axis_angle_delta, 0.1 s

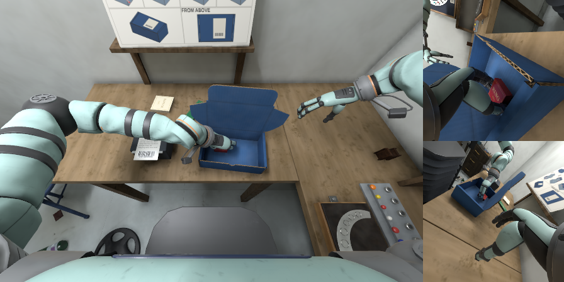R 442 -327 137, 1 8 -100, 18 98 8, 70, tips 13 -2 105, 18 80 105, 3 81 105. L 403 -38 24, 42 -5 -91, 12 99 0, 43, tips 13 -11 105, 17 -67 105, 3 -67 105. Base. Head 0 52. Camera 140 -2 515, 50 0 -87, 0 -100 0

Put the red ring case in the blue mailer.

right position: 0.0 0.0 0.0; gripper: 6.9; thumb: 0.0 0.0 0.0; index: 0.0 0.0 0.0; middle: 0.0 0.0 0.0
left position: 0.0 0.0 -0.5; gripper: 2.9; thumb: 0.1 -2.2 -0.4; index: 0.0 1.2 -0.2; middle: 0.0 0.9 -0.2
base: 0.0 0.0 0.0
